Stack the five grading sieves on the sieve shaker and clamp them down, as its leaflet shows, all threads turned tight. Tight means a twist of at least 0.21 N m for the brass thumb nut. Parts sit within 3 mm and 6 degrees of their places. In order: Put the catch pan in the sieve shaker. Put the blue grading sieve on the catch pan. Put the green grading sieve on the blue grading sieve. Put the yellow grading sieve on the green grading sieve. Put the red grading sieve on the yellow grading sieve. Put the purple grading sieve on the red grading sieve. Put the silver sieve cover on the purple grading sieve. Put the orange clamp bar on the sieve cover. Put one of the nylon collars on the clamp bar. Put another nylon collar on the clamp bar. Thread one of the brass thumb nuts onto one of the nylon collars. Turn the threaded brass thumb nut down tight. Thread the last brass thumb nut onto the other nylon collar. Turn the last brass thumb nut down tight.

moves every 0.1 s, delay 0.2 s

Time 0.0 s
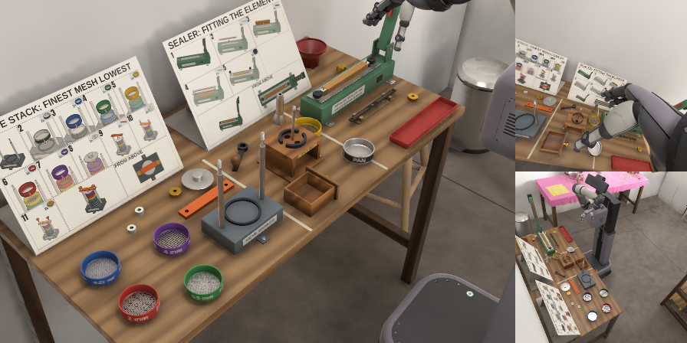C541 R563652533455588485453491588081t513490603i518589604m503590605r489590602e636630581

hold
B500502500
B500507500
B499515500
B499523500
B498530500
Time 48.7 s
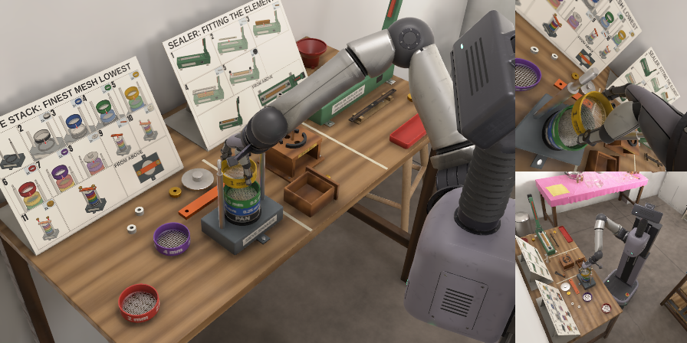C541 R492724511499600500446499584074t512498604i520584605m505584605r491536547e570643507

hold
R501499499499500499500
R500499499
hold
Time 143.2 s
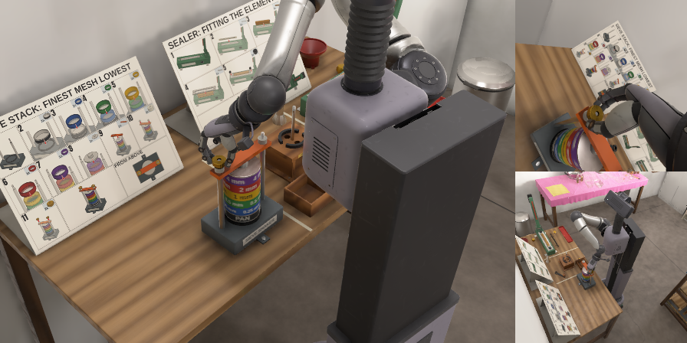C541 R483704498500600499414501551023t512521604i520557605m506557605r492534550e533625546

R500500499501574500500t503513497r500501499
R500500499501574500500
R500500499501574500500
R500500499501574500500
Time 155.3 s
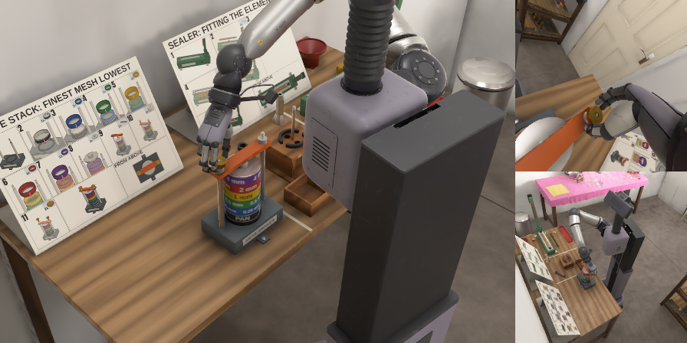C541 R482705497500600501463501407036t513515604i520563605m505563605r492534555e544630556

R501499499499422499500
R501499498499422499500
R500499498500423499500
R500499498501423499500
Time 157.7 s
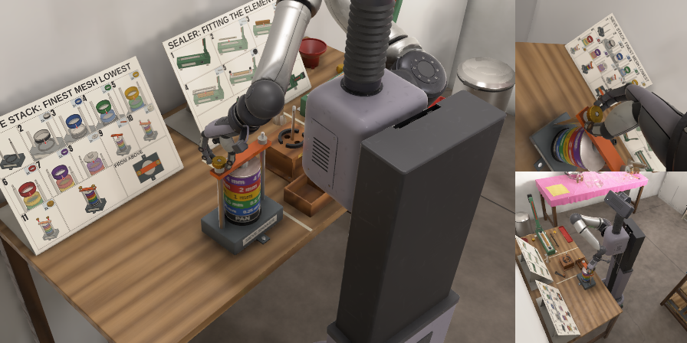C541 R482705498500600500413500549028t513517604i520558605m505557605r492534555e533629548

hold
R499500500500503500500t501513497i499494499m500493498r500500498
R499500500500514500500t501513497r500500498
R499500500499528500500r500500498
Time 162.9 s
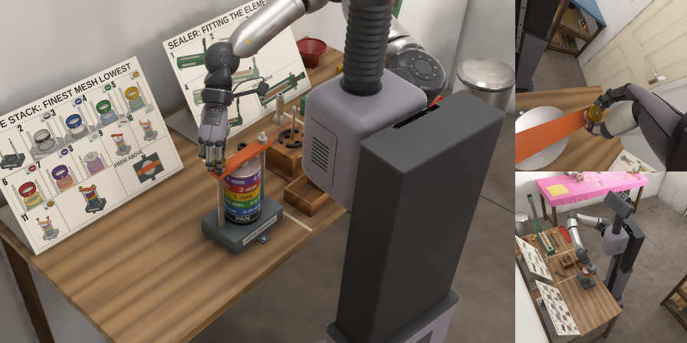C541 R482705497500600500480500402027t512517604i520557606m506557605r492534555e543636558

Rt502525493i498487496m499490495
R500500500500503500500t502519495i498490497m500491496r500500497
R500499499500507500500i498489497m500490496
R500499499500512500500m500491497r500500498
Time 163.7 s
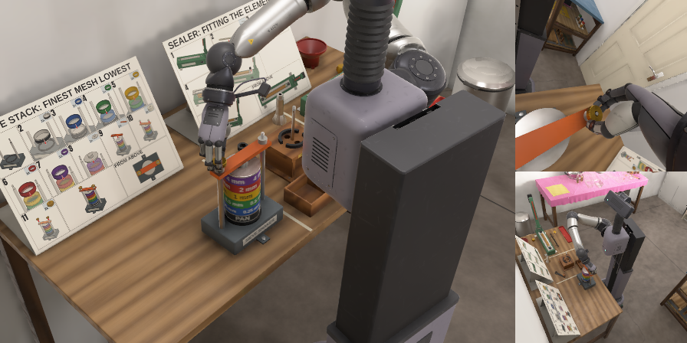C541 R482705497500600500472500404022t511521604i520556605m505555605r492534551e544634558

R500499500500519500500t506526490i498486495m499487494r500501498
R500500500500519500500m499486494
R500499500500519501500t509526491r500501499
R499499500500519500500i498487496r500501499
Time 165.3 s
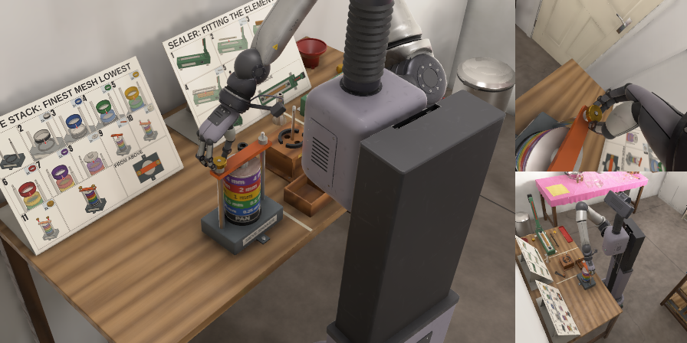C541 R482705498500600499422500438020t508522604i520556605m505554604r492536547e546610541

Rt504507499i498496499m499497499
Rt499499500i499501500m499501500
Rt500498500i499502500m500502500
Rt501497500i499503500m500503500
Rt501496500i500504500m500504500
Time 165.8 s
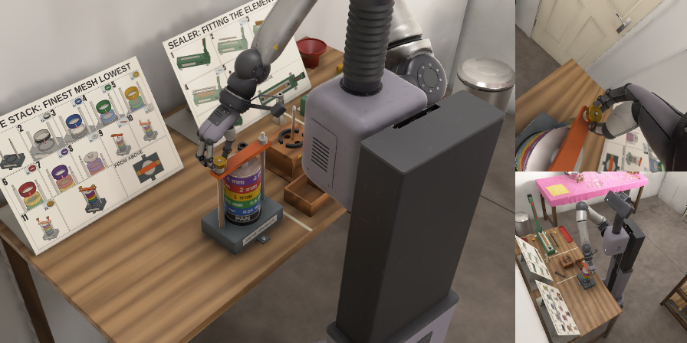C541 R482705498500600499422500438022t507521604i521556606m505555605r492536547e546610541

Rt503494500i500506500m500507500r500499504
Rt504496501r500498505
Rt504499501r500498506
Rr500499505
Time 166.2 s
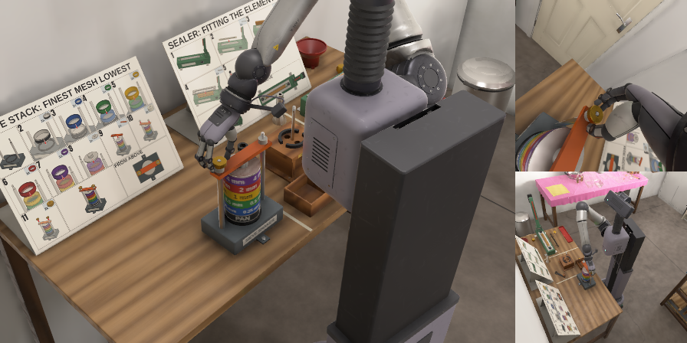C541 R483705497500600500422500438032t508516604i520561606m505560605r492536548e546610541

R500499499500498500500
R500499499500490500500t501500500
R500499499500480500500m501500500r500500501
R500500500500468500500e502550545
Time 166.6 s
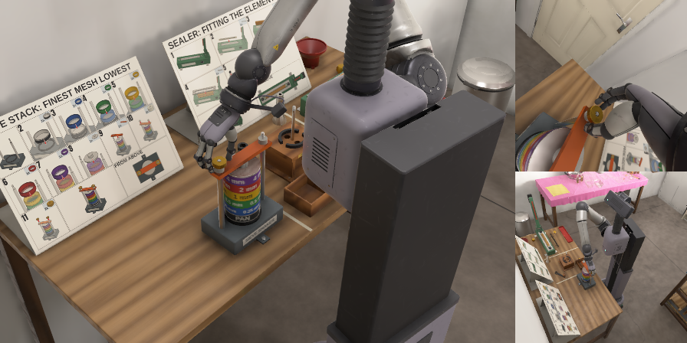C541 R483705497500600500422500437036t512515605i520564606m505564605r492534555e546610541

R500500501500459500500t500505500i500495500m500496500
R500500501500457500500i500494500m500495500
R500500500500462500500t500505500i500494500
R500499500500474500500t500505500i500494500m500495500
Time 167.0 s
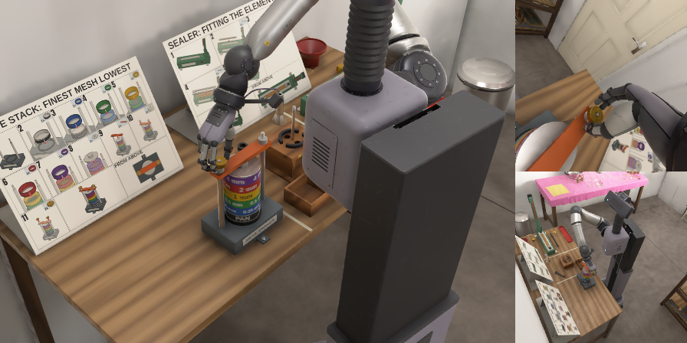C541 R483705497500600500447500415032t512517605i520562606m505562605r492534555e546622552

Rt500500499i500494500m500495500
R500499499500494500500i500498499m500498500
Rt501511497i499494498m500496498r500500499
Rt502523494i498490497m500492497r500500498
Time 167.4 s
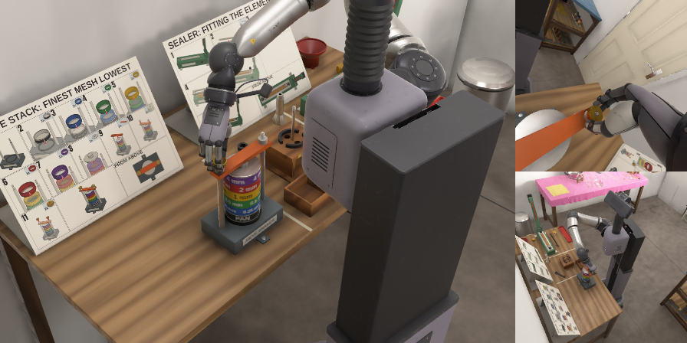C541 R483705497500600500472500404025t513519605i521556606m505557606r492534555e544634558

Rt503530490i498486496m499488495r500500497
R500500499500503500500i498486495
R500500498500507500500t502527490i498484495m500487495r500500498
R500500498500512500500r500500498
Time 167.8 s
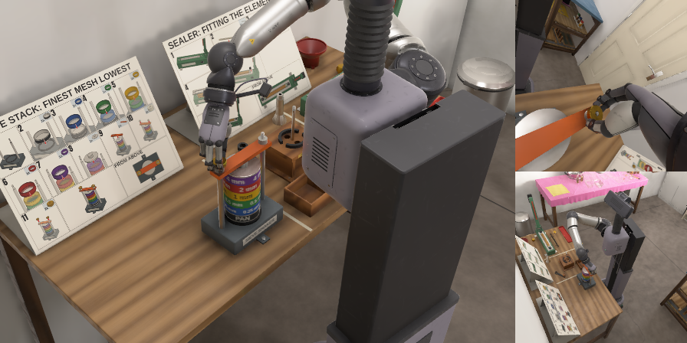C541 R483705498500600500473500404022t513522604i521556606m505557605r492534553e544635558

R500499499500515500500i497485495m500488495r500500498
R500500499500517500500
R500500499500518500500t504528489r500500498
R499500499500519500500
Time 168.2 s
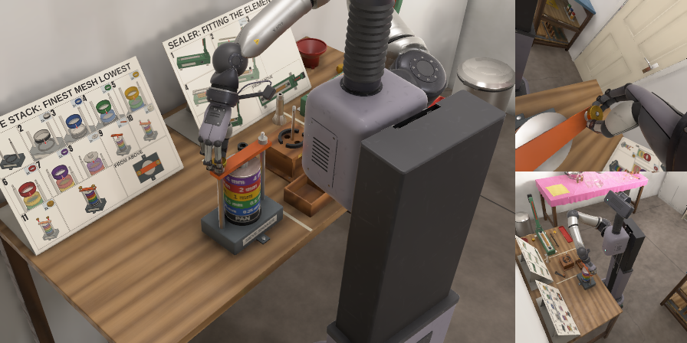C541 R483705497500600500462500408021t511522604i521555605m505557605r492534551e545632558

R499499499500519500500
R498499499500520500500t509527489r500501498
R498499500500520501500
R498500500500520501500
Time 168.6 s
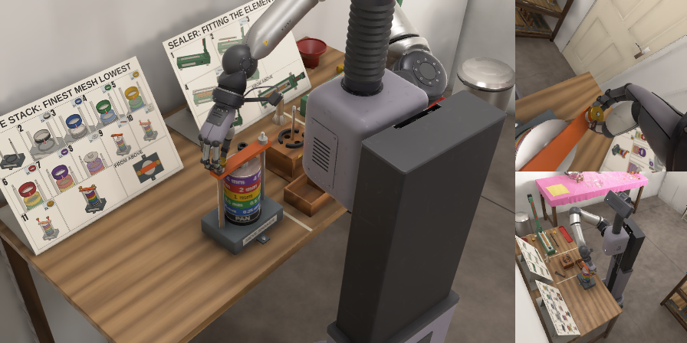C541 R483705497500600500447500415021t508522604i521554605m505557605r492534549e547625554

R498499500500519500500t512527489m500486494r500501499
R498499500500517500500
R498499500500515500500t514527489r499501500
hold
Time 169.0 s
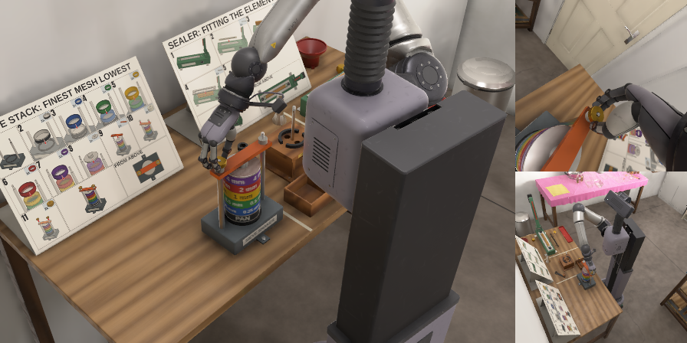C541 R483705497500600500429500429020t506523603i521554605m506557605r492535547e547616548

Rt516528489r500501500
hold
hold
R498499500500502500500t517528489i496486495m498486494
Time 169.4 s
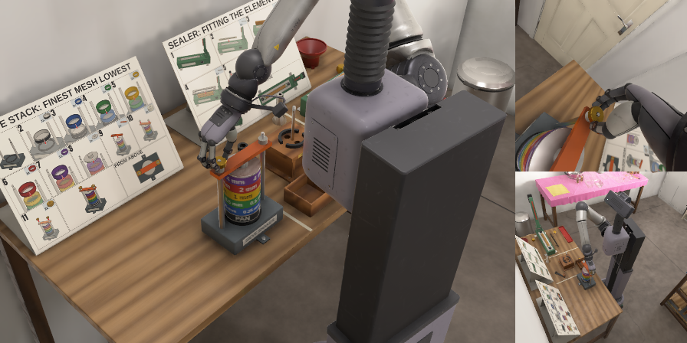C541 R483705497500600500423500436021t506522603i521554605m506557605r491536547e546611542

hold
hold
Rt511522493i497489496m500489496
Rt494503499i500498499m501496499
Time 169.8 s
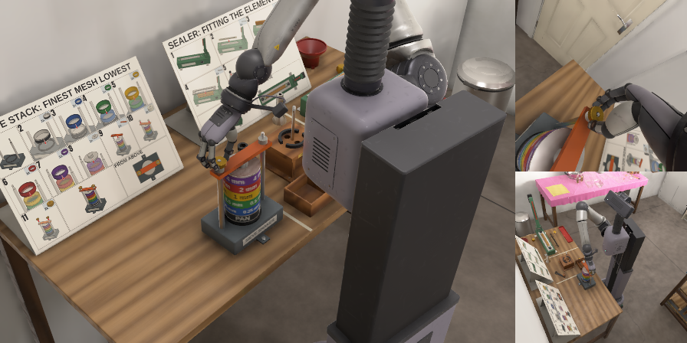C541 R483705497500600499422500437020t515523604i520553605m505557605r492536547e546610541

Rt487485504i502504501m501503501
Rt487485503i502506501m500504500
Rt487485503i501506501m500505500
R498501504t489490501i501506500m500505500
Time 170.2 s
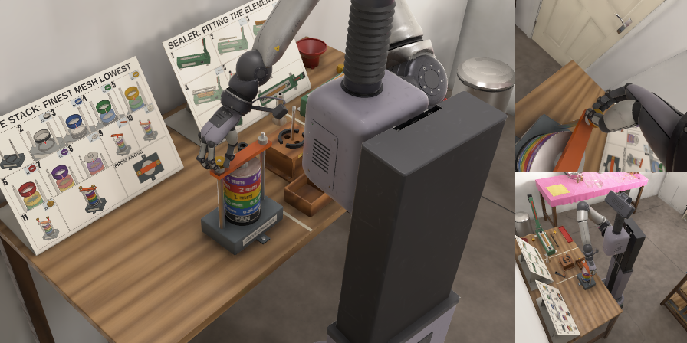C541 R483705496500600499422499438012t524530602i520553605m505557605r492536547e546610540

Rt492492500i500508500m500506500r500499504
Rt498495500i499506500m500503500
Rt501498500r500499504
Rt502501500r500499504
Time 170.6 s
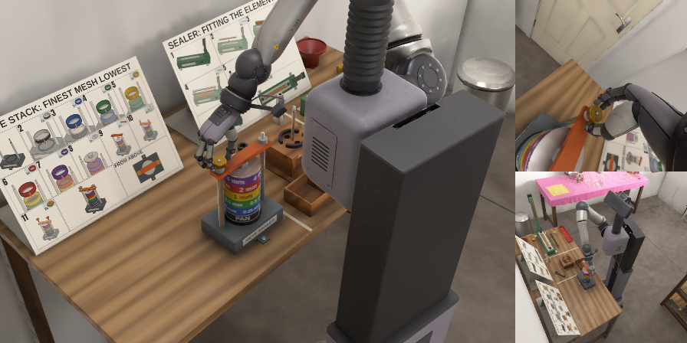C541 R483705498500600499422499438035t510515604i521562605m505564605r492536549e546610541

R500499499500498500500t502501500r500499504
R500499499500490500500
R499499499500480500500r500499502
R500500500500468500500
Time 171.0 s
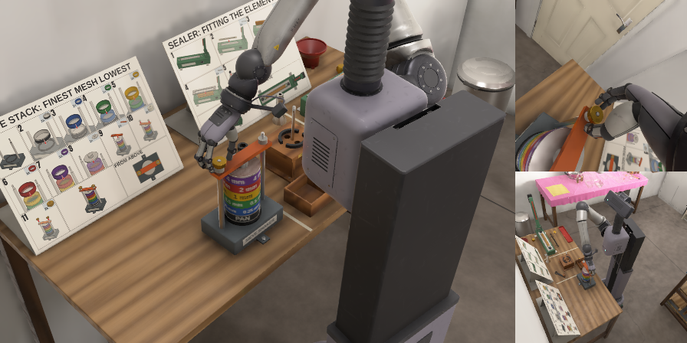C541 R483705497500600500422500437037t512515604i520564605m505564605r492534554e546610541

R500500501501459500500t500504500i500496500m500496500
R500500502500458500500t500505500i500495500
R499500501500462500500i500495500m500496500
R499500500500474500500t500504500i500495500m500496500
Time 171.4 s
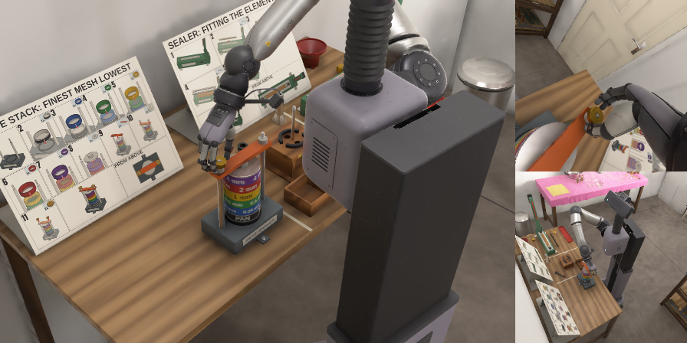C541 R483705497500600500447500415033t512516604i520562605m505562605r492534555e547623553

R500500499500485500500t500503500i500495500m500496500
Rt500498500i500495500m500496500
Rt500499500i500499500m500501500
Rt501511498i499495499m500497499r500500499
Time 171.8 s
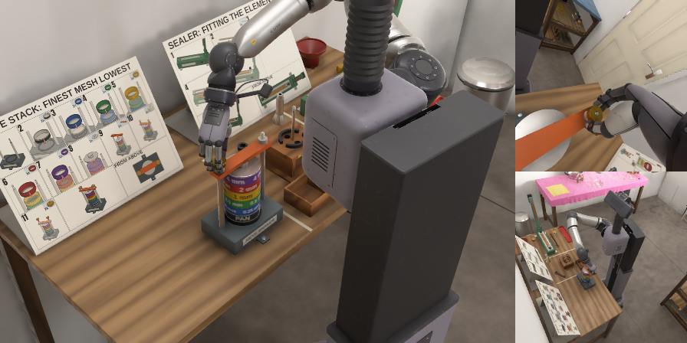C541 R483705497500600500471500404026t513519604i520557606m505558605r492534555e544635559

Rt502522494i498490496m500491496r500500498
R500499500500503500500t502528490i498485495m500487495r500500497
R500499499500507500500i498485495
R499499499500512500500i498485495m499487495r500500498
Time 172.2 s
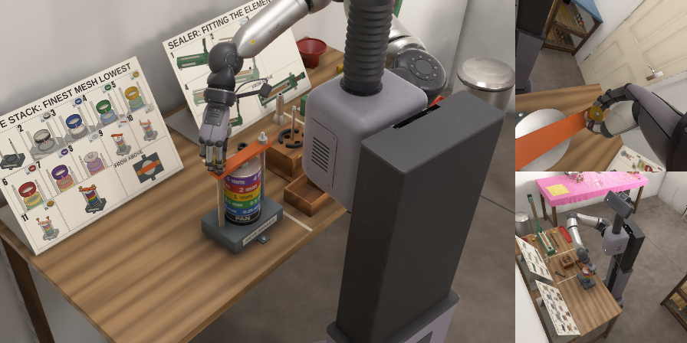C541 R483705497500600500473500404023t513521604i520556605m505557605r492534554e544636559

R499499499500515500500r500500498
R499499499500518500500r500500498
R499499499500519500500
R499499500500519500500t504526491r500500498
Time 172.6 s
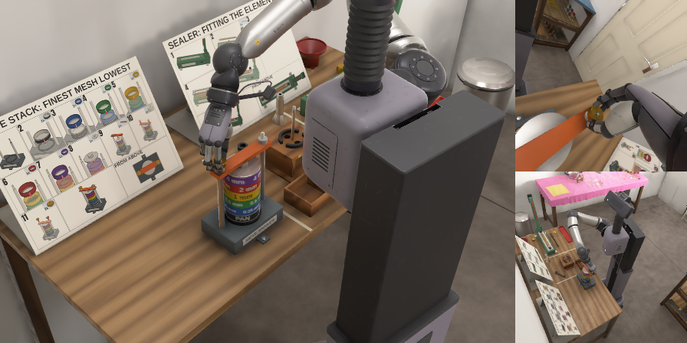C541 R483705497500600500462500407022t512521604i520555605m505556605r492534551e545633558

R499499500500519500500
R498499500500519500500t507526491r500501498
R499499500500520500500
R499499500500520500500t509526491
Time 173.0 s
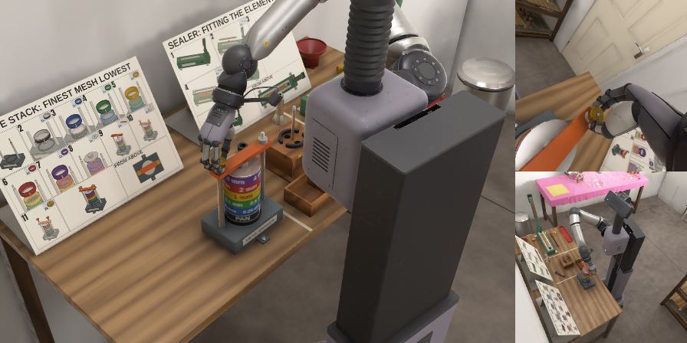C541 R483705497500600500445500417021t508522604i521554605m504557605r492534549e547626555

R498499500500519500500
R498499500500517500500t510526491r500501499
R498499500500515500500
Rt512526490
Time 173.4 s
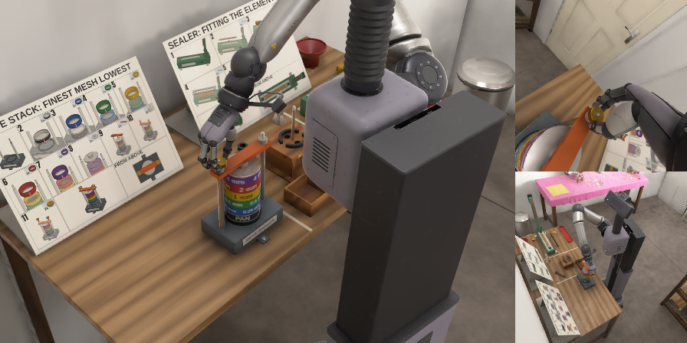C541 R483705497500600500429500429021t507522604i521553605m504557605r492535548e547617549

hold
Rt514527490m500486494r500501499
hold
hold
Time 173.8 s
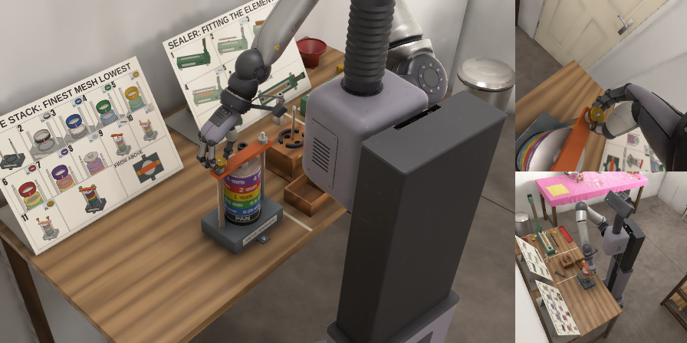C541 R483705497500600499423500436021t507522604i521553605m504557605r492536547e546611542

Rt511521494i498491497m500489496
Rt504507499i499497499m500496499
Rt500499500i500501500m500501500
Rt500498500i500502500m499502500
R499500501t501497500i500503500m499503500
Rt501497500i500504500m500504500
Rt503494500i500509500m500506500r500499504
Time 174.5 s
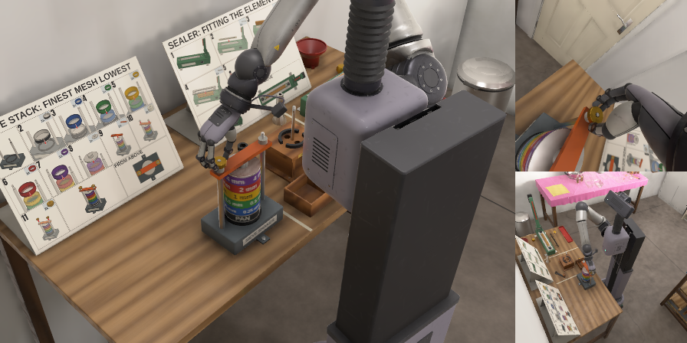C541 R483705497500600499422500437025t506519604i522555605m505558605r492536546e546611542

Rt504496500i499508500
Rt504497500i498505500m500503500r500499504
Rr500499505
Rt502500500
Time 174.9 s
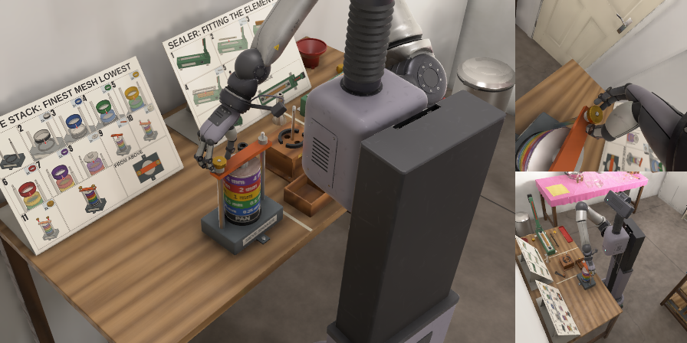C541 R483705497500600499422500437037t509514604i521563605m505564605r492535549e546611542

Rr500499504
hold
hold
R500499499500488500500
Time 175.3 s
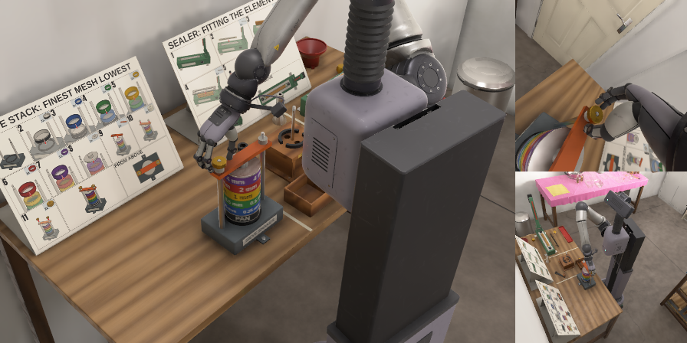C541 R483705497500600499422500437039t512514604i520565605m505565605r492534554e546611542

R500498498501475500500
R500498500500458500500e502568555
R499498502500446500500
R499498502500437500500
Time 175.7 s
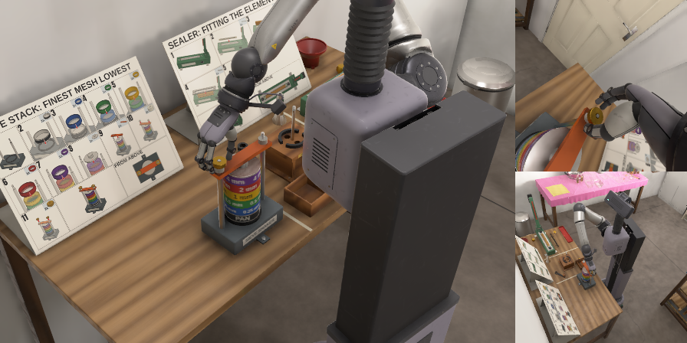C541 R483705497501600500432500427039t512514604i520565605m505565605r492534555e547615547

R500497501499433500500
R500497499499432500500
R501496499499431500500
R500496499499431500500
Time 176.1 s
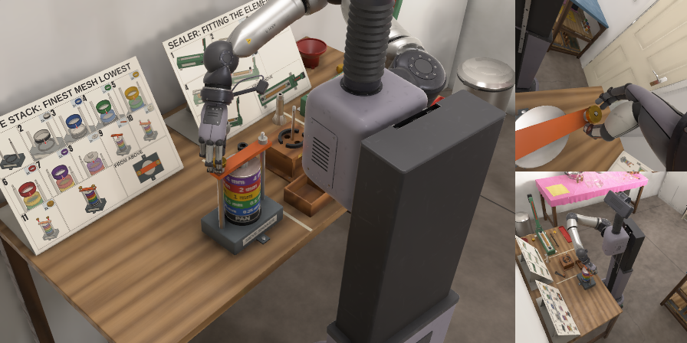C541 R483704498500600501489501401039t512514604i520565605m505565605r492534555e543637559

R501496499500432499500
R500497499500439499500
R500495498501449499500
R501486499500467500500
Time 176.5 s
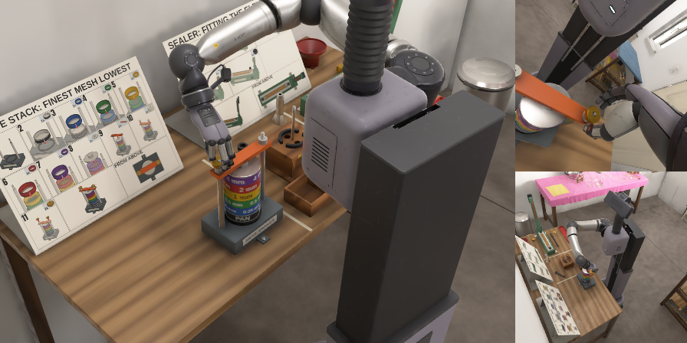C541 R483703498500600500558500418039t512514604i520565605m505565605r492534555e530646554

R502476500500483500500
R507473506500496500500
R514476513501503500500
R525486525501506500500
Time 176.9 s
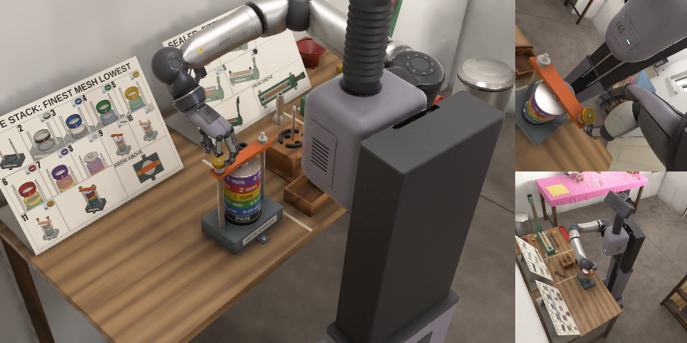C541 R483699497500600500583500444039t512514604i520565605m505565605r492534555e523646547

R536496536
R544506545
R548514549500500499500
R550520550501497499500
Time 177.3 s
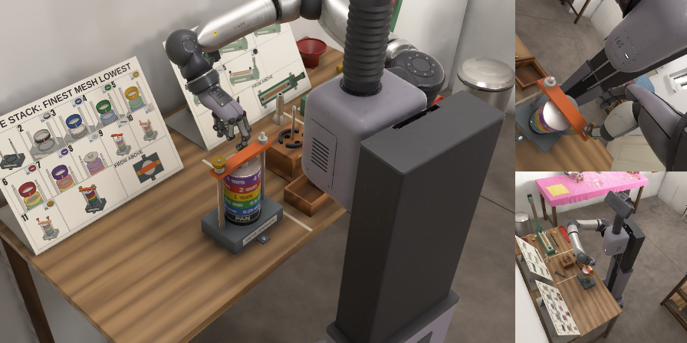C541 R490695505500600501580501440039t512514604i520565605m505565605r492534555e530642553

R550524550501495499500e553514527
R550526550501494499500
R550527550501493499500
R550528550501491499500
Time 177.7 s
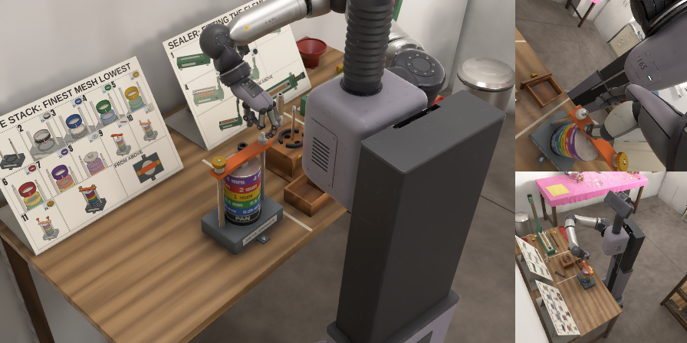C541 R503700519500600501581501442039t512514604i520565605m505565605r492534555e547644563

R549529549501490499500
R549530549501489499500
R549530549501488499500
R549530549501487499500e546504500
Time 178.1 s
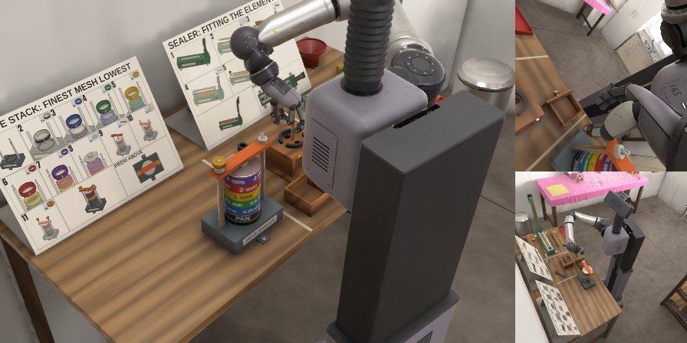C541 R520710537500600502586501450039t512514604i520565605m505565605r492534555e564648568

R549529549501486499500e545505498
R548528549501485499500
R548528550501484499500
R548528550501483499500
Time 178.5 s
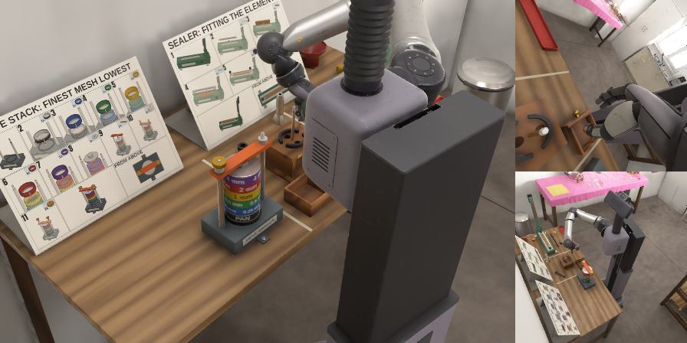C541 R536719552500600502592501462039t512514604i520565605m505565605r492534555e579651569

R549527551502483499500
R549526551502481499500
R550525552501480500500
R550523552501479500500
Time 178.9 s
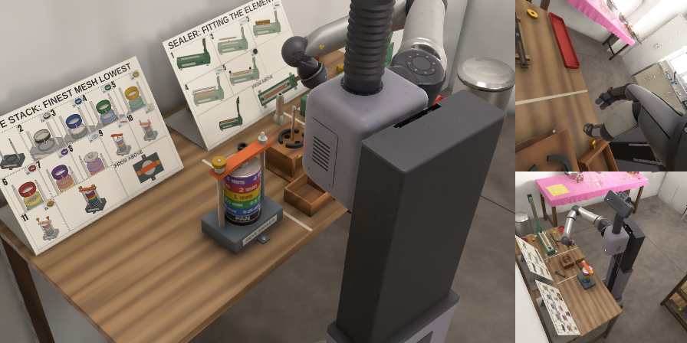C541 R551728568500600502598500478039t512514604i520565605m505565605r492534555e591654567

R550522553501478500500
R550521553501477499500
R550520554501476499500e531512484
R550518555501474499500e530511482
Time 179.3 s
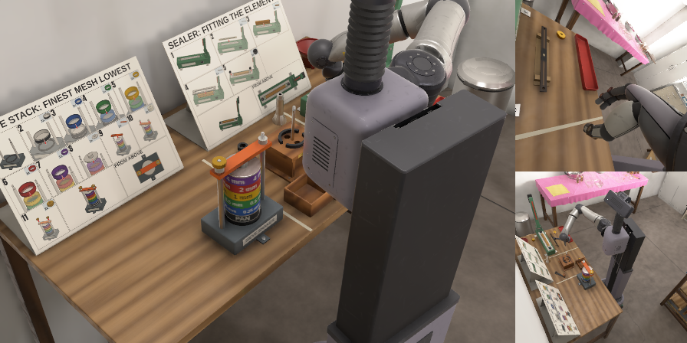C541 R566736584499600502600501500039t512514604i520565605m505565605r492534555e603656563

R551516555500473500500
R552514555500472499500
R552513555500471499500
R551511556501469499500
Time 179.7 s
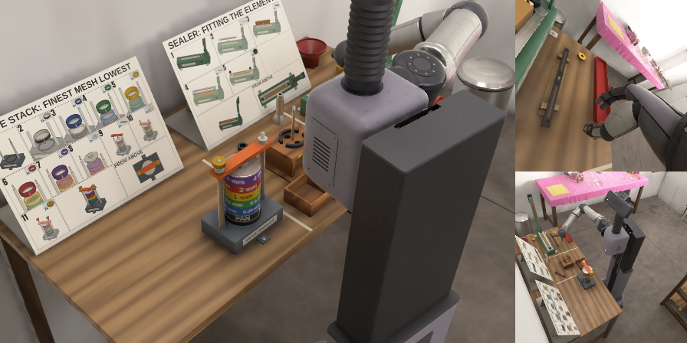C541 R579741598499600502597501523039t512514604i520565605m505565605r492534555e612659558

R551510556501467499500
R551508557501465499500
R549507554500465499500
R537504540501473499500
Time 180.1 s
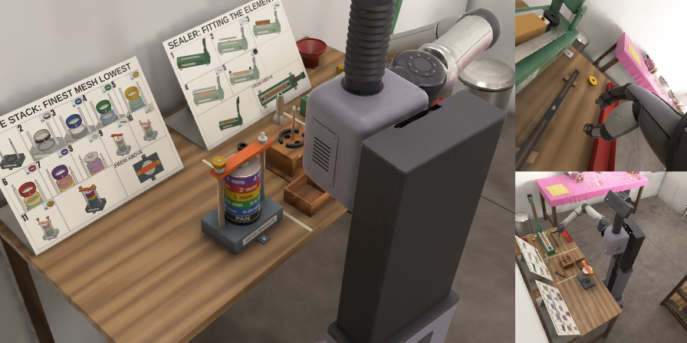C541 R597746617499600500583501556039t512514604i520565605m505565605r492534555e618661553

R521501525
hold
hold
hold
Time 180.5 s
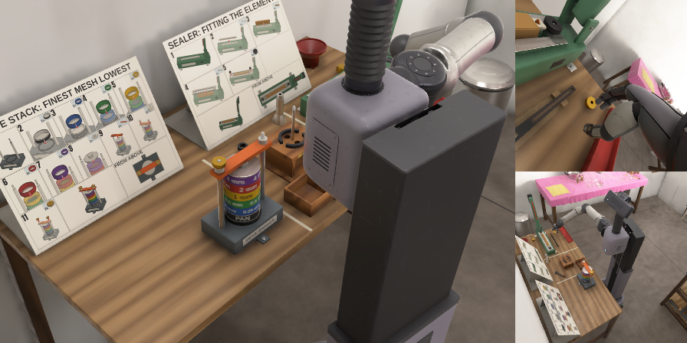C541 R609748629500600500565500576039t512514604i520565605m505565605r492534555e619662552

hold
R511503512500489500500
R520508522499478500500
R523511524500474500500
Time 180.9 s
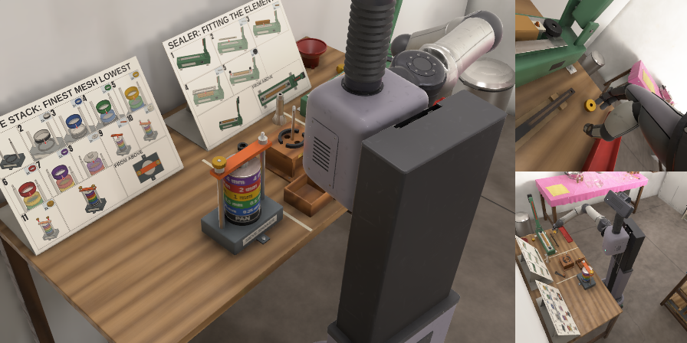C541 R609748630500600501564500577039t512514604i520565605m505565605r492534555e619662552

R517511519501477500500
R509507511501484500500
hold
R501500501
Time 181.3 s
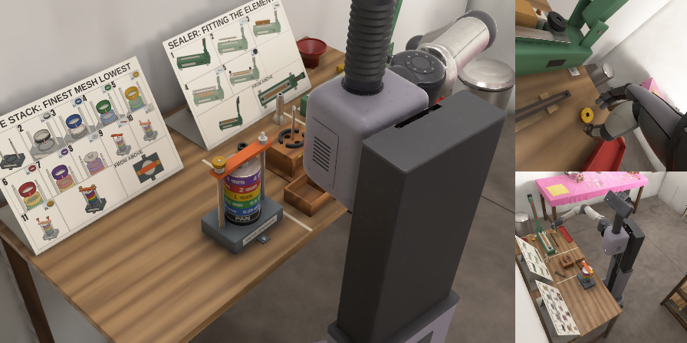C541 R614751636499600499546501589039t512514604i520565605m505565605r492534555e616663554

hold
hold
hold
hold
hold
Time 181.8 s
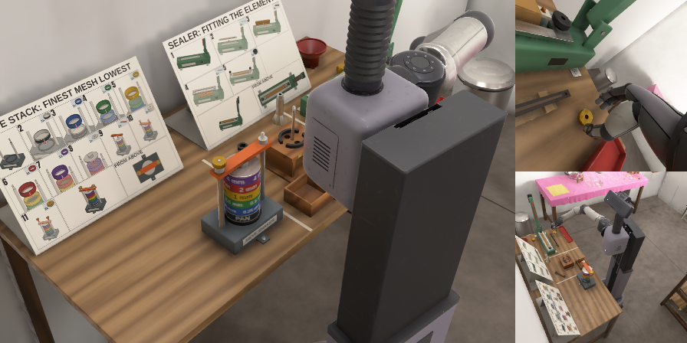C541 R616752637499600500539500592039t512514604i520565605m505565605r492534555e615663555

hold
R499498499
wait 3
R499507498
R499515498501500499500
R499521498
R499522499t500504500i500496500m501496500
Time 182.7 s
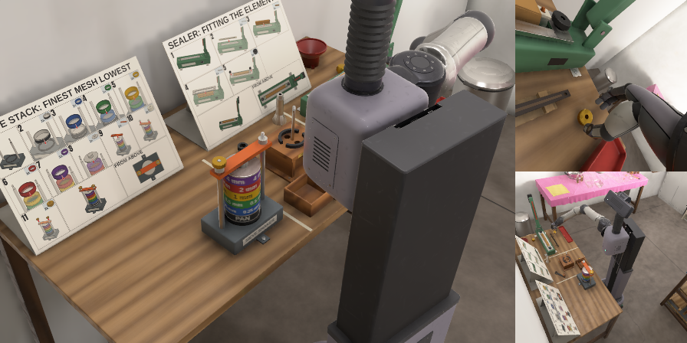C541 R616752637499600500539500592039t512514604i520565605m505565605r492534555e615663555

R499516499m501495500
R499509499t500504500i500496500m500495500
Rt500504500i500496500m500495500
Ri500496500m500495500
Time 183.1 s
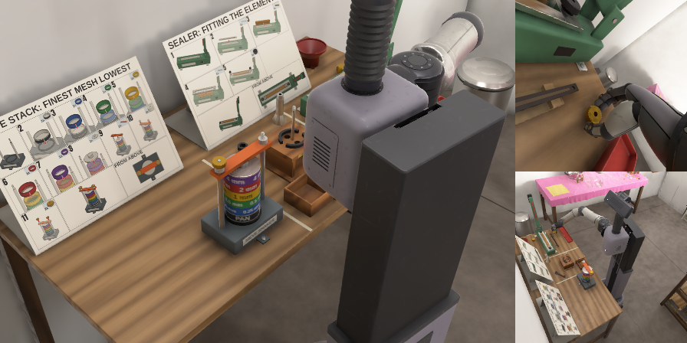C541 R616759637500600500539499592032t512517604i520561605m506561605r492534555e611666558

Rt500503500i500496500
Rt500499500i500499500m500499500
R499500499t500504500i500499500m500498499r500500499
Rt501510498i500497499m500496498r500500497
Rt501514497i499495499m500494498
hold
